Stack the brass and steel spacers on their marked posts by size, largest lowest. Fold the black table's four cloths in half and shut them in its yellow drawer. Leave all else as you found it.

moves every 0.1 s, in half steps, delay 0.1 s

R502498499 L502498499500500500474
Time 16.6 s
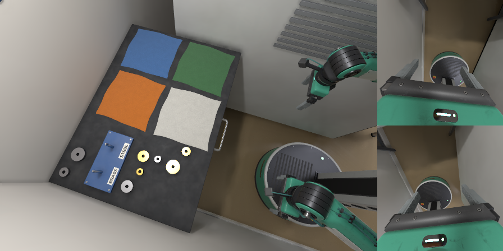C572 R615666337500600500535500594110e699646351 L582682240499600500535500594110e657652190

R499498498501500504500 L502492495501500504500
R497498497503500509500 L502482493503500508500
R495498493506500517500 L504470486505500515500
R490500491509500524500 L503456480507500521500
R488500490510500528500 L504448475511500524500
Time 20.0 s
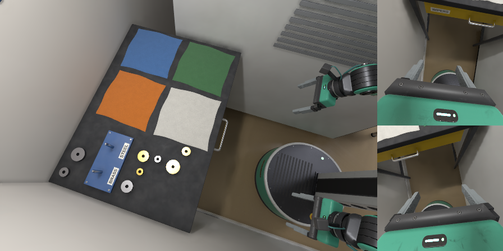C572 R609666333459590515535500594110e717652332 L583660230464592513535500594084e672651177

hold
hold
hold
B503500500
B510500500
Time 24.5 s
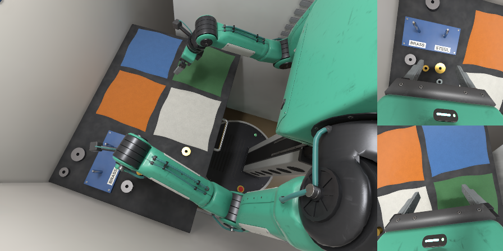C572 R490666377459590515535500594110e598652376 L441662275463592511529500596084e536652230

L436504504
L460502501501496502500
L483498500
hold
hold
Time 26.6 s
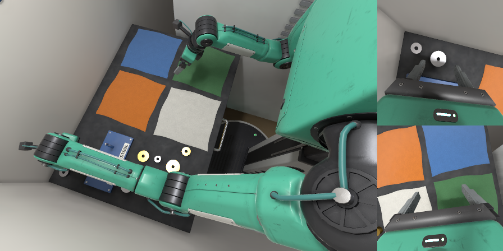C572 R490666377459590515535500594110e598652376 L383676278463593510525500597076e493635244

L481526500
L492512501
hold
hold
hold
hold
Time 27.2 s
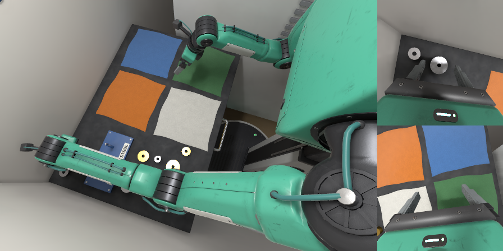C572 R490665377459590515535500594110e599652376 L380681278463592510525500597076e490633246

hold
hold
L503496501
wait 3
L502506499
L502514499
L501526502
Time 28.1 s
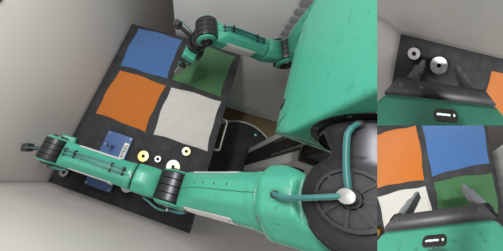C572 R490665377459590515535500594110e599652376 L379682278463592510525500597076e490633246

L502534499
L502536499
L502534499
L502526499
L502514499
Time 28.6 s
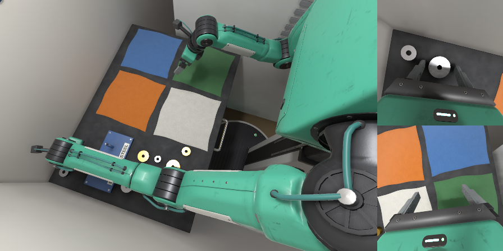C572 R490665377459590515535500594110e599652376 L379691279463592510525500597076e489633247

L502504499
hold
hold
L502498499498500501460
L502498499498500501460
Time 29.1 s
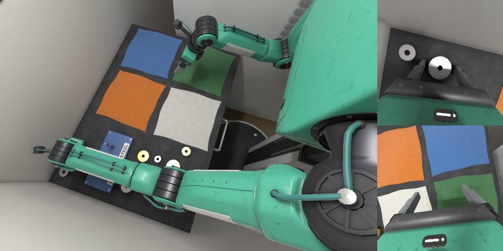C572 R490665377459590515535500594110e599652376 L379693278463592510525500597075e489633247

L503496501500500500460
L503496501500500500490
L503496501500500500490
L503496501501500502490
hold
hold
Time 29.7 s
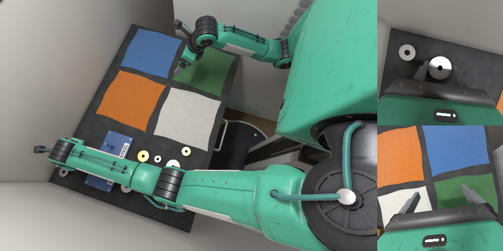C572 R490665377459590515535500594110e599652376 L379693279462592509525500597058e490633247

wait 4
L502496499
hold
hold
L503478501500500500500
L504460501
L504442501
L509430501
L514424504
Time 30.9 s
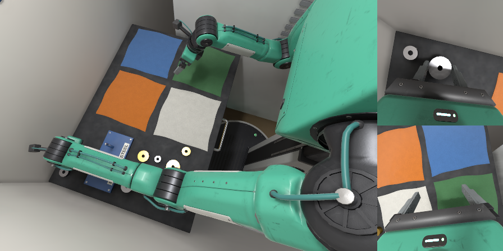C572 R490666377459590515535500594110e599652376 L380686279462592509525500597058e490633246

L521428505
L532442508
L546456511
L563476516
L574488518
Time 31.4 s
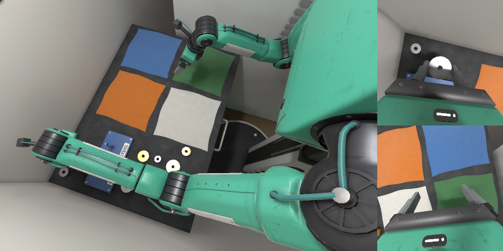C572 R490666377459590515535500594110e599652376 L387670280462592509525500597058e494636244

L581498518
L583500517
L577502519
L567502516
L551502512
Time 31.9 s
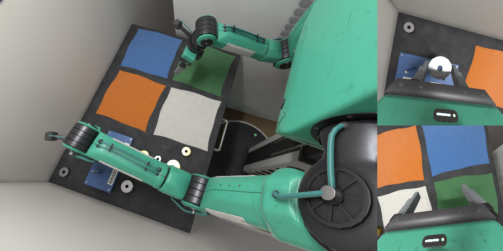C572 R490665377459590515535500594110e598652376 L407669285462592509525500597058e510645243

L534500507
L518498504
hold
hold
hold
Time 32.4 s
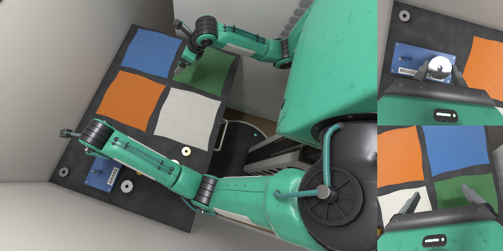C572 R490666377459590515535500594110e598652376 L415670287462592509525500597058e516647242

L502500499
L502506499
L502514499
L502520499
L502522499
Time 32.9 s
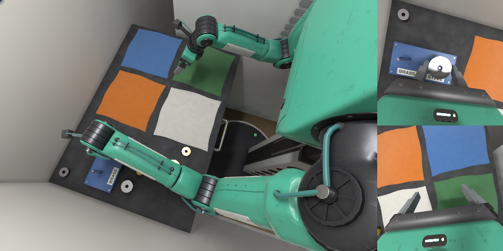C572 R490665377459590515535500594110e598652376 L415673286462592509525500597058e516647242

L502520499
L500516500
L500510500
hold
L500498500
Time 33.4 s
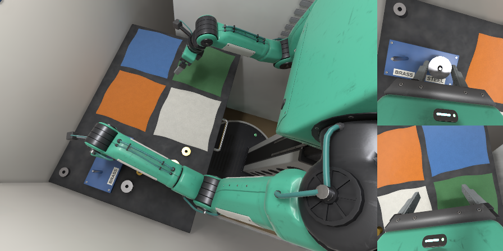C572 R490665377459590515535500594110e598652376 L415678286463592509525500597058e518648242

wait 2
L500506500
L500514500
L500526500
L500534500
L500538500
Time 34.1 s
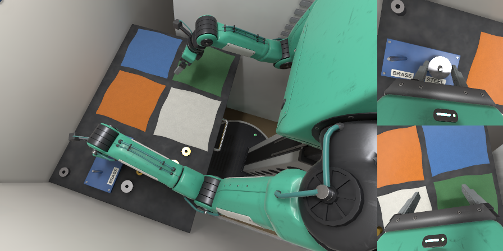C572 R490665377459590515535500594110e598652376 L415681286463592509525500597058e518648242

L500536500
L500526500
L500514500
L500504500
L500500500
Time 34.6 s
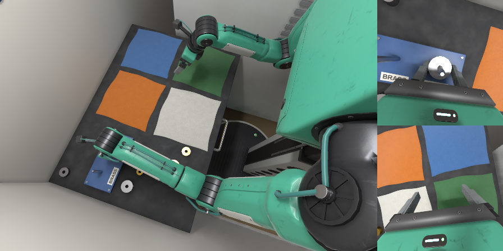C572 R490665377459590515535500594110e598652376 L415690286463592509525500597058e520649242

hold
hold
L500500500500500500510
hold
hold
hold
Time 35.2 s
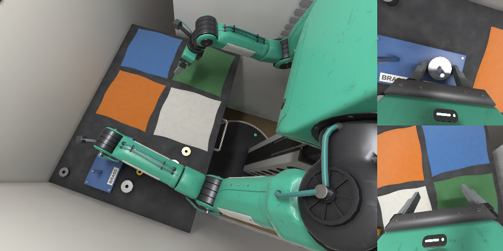C572 R490666377459590515535500594110e598652376 L415690287462592509525501597068e520649242

hold
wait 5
L502500499
hold
hold
L506484498
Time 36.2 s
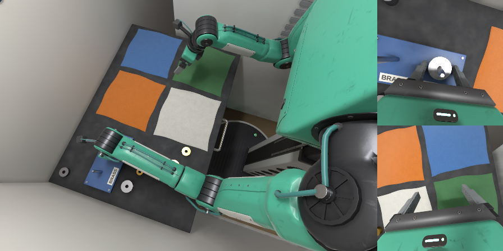C572 R490665377459590515535500594110e598652376 L415691287462592509525500597068e520649242

L513468493
L525462487500498500500
R502498499 L537462478
L550470467500496500500
L556478455500492500500
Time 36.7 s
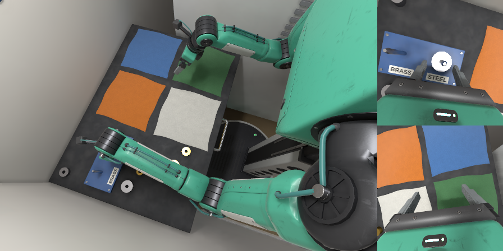C572 R490666377459590515535500594110e598652376 L420683284462592509524500597068e523650239

L548488443500490500500
L536494434500490500500
L527498427500490500500
L519500421500488500500
L515500418500488500500
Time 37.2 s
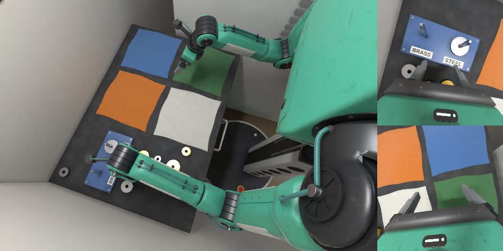C572 R490665377459590515535500594110e598652376 L431680268461592506516500599068e536651229

L514502421500490500500
L513512430500490500500
L511522443500490500500
L509536467
L505546485
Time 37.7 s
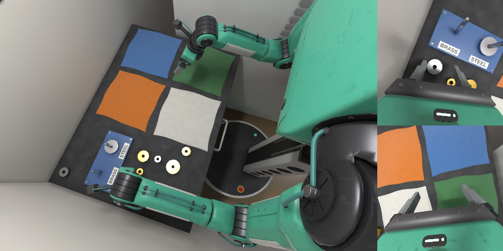C572 R490665377459590515535500594110e598652376 L434683248461592503506500600068e543651220

L503542497
L503530501
L503516501
hold
hold
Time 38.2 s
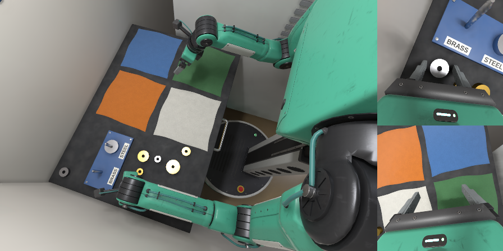C572 R490666377459590515535500594110e598652376 L435693246461592502506500600068e546651220

hold
hold
hold
L501496502
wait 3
L502498499500500500460
L502498499500500500460
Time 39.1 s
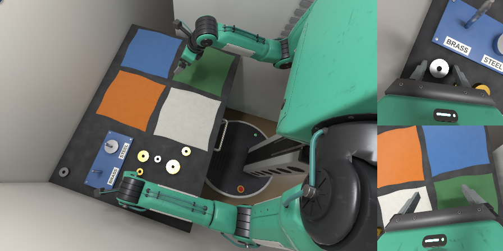C572 R490666377459590515535500594110e598652376 L434693246461592502506500600068e546651220

L502498499500500500460
L503498501500500500460
L503498501500500500490
L503498501500500500490
L503498501500500500490
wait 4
L501484502
L499466504
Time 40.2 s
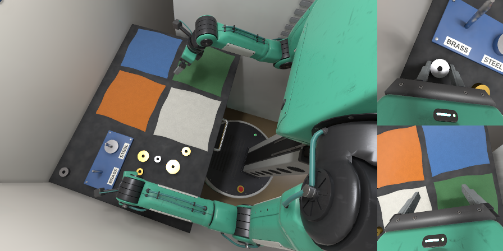C572 R490665377459590515535500594110e598652376 L434693246461592502505500600047e546651220

L496448508e486502509
L495438515
L487444530500504500500
L478460546500508500500
L471474561500510500500
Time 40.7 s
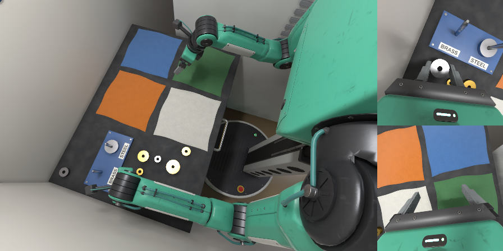C572 R490665377459590515535500594110e598652376 L433681250461592503507500600047e541651222

L465482570500510500500
L464488572500512500500
L465492574501512502500
L467496573501512502500
L468498571500512500500
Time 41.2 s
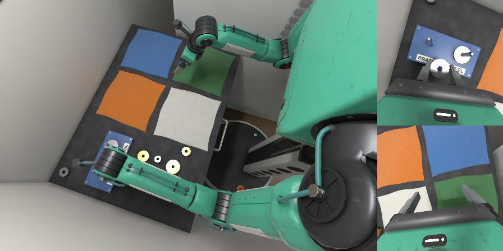C572 R490666377459590515535500594110e598652376 L423677269462592506517500599047e528650232

L470500564500510500500
L473500556501508502500
L473502548502504506500
L474506541506502504500
L484506531507502502490
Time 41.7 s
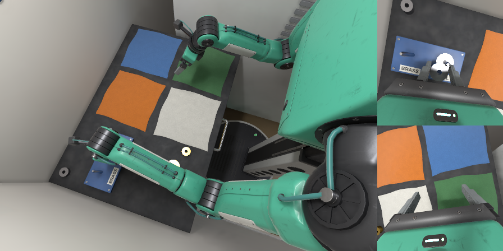C572 R491665376459590515534500594110e598652376 L417678282463593507524503597044e518648240

L498502507503500501463
hold
hold
L504496499
hold
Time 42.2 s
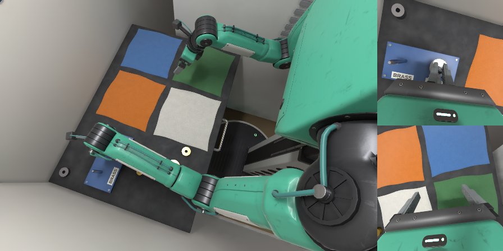C572 R490666377459590515535500594110e598652376 L413679287462592510525500597012e517648242

hold
hold
hold
L506496498500500500540
L506496498500500500540
L506496498500500500540
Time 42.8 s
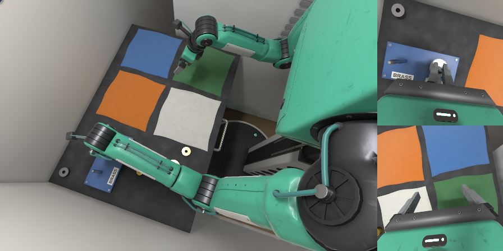C572 R490666377459590515535500594110e598652376 L413679287462592510525500597013e517648242

L501498497500500500533
hold
hold
hold
hold
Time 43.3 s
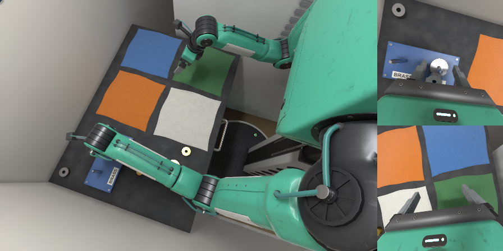C572 R490666377459590515535500594110e598652376 L414679287462592510525500597068e517648242

L508498497501502502500
L513500495502506506500
L519502493503508508500
L524502489503510509500
L526502489506512511500
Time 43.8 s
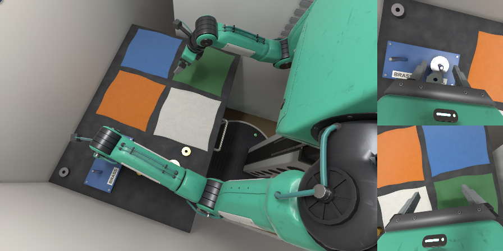C572 R490666377459590515535500594110e598652376 L416679286459590513530500595068e520649239

L526504489507512513500
L528504490505512513500
L528504488505512513500
L524508489507512513500
L520516491506510511500
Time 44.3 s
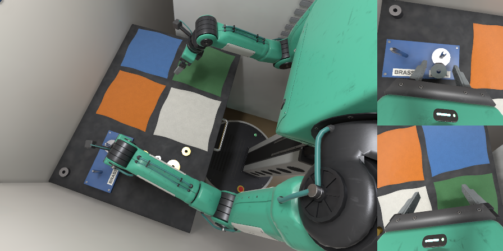C572 R490666377459590515535500594110e598652376 L423681282451584522541500591068e531651230

L513524495502506506500
L506530498
L500526500
L501518502
L503508501
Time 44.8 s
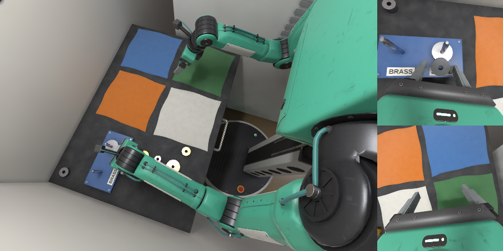C572 R490666377459590515535500594110e598652376 L425688282449582525544500590068e536651226

hold
L502498499
hold
L502498499500500500460
L502498499500500500460
L502498499500500500460
